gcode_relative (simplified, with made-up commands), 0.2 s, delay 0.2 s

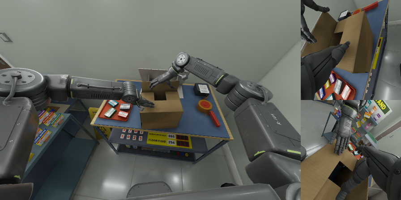R 597 -123 1143, 0 0 -100, 3 100 0, 81, tips 12 -31 89, 18 110 90, 3 110 91, -11 111 88, -26 106 69. L 493 4 1073, -13 15 -98, -66 72 20, 25, tips 47 -88 62, 23 -121 81, 4 -129 85, -14 -119 86, -33 -102 74. Base. Head -5 47. Camera 134 -8 1562, 67 -6 -74, -9 -100 0

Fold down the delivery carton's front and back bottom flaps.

T1 G91 G1 X8.0 Y-8.2 Z1.6 A3.0 B-1.4 C-10.5 S80.6
T2 G91 G1 X0.0 Y0.0 Z0.0 A0.0 B0.0 C0.0 S23.5
T2 M100 (middle) 0.5 0.7 -0.3
T2 M100 (ring) 0.0 -1.4 -1.4
T2 M100 (little) -0.7 -1.5 -0.3
